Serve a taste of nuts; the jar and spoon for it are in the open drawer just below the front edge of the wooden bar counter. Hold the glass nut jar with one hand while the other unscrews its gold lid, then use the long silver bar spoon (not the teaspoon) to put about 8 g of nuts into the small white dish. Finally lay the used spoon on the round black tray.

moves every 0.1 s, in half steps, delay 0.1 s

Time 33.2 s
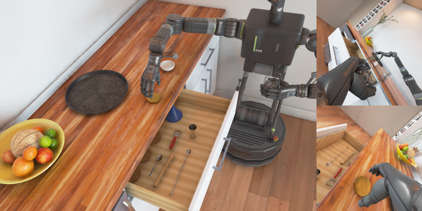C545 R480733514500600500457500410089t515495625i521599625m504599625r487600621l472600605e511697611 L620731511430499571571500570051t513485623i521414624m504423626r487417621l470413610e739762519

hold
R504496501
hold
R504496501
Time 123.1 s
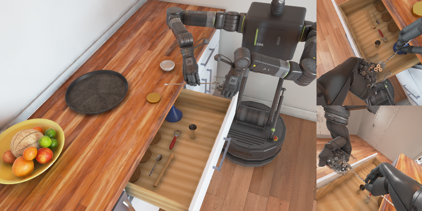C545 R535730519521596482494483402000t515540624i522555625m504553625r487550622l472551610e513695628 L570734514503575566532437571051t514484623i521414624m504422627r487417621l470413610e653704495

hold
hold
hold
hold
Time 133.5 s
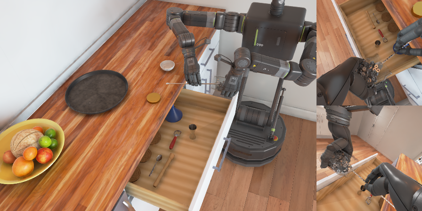C545 R537730518522596482494483402000t515540624i520555625m504553625r488549622l472551610e513695628 L570734514503575566532437571051t514484623i521414624m504422627r487417621l470413610e653704495

hold
hold
Rt499518493i500489496r500499499
hold
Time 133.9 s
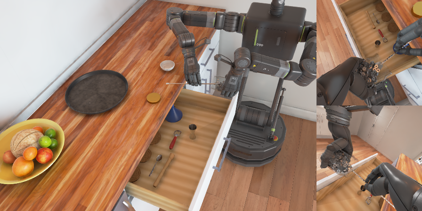C545 R537730518522596482494483402000t515540624i520555625m504553625r488549622l472551610e513695628 L570734514503575566532437571051t514484623i521414624m504422627r487417621l470413610e653704495

hold
hold
hold
hold
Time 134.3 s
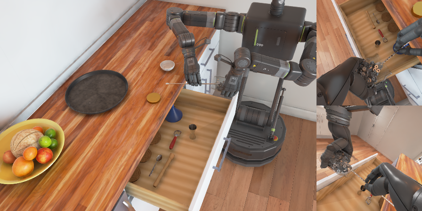C545 R537730518522596482494483402000t515540624i521555625m504553625r487550622l472551610e513695628 L570734514503575566532437571051t514484623i521414624m504422627r487417621l470413610e653704495

hold
hold
hold
hold
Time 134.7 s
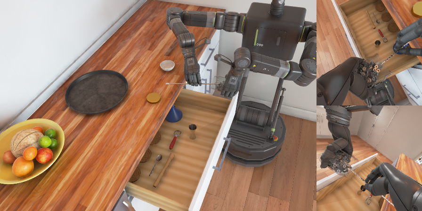C545 R537730518522596482494483402000t515540624i521555625m504553625r487550622l472551610e513695628 L570734514503575566532437571051t514484623i521414624m504422627r487417621l470413610e653704495

hold
hold
hold
hold
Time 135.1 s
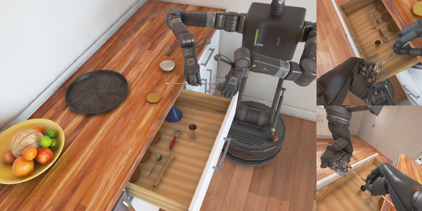C545 R537730518522596482494483402000t515540624i521555625m504553625r487550622l472551610e513695628 L570734514503575566532437571051t514484623i521414624m504422627r487417621l470413610e653704495

hold
hold
hold
hold
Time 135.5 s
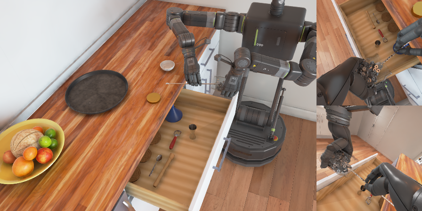C545 R537730518522596482494483402000t515540624i521555625m504553625r487550622l472551610e513695628 L570734514503575566532437571051t514484623i521414624m504422627r487417621l470413610e653704495

hold
hold
hold
hold
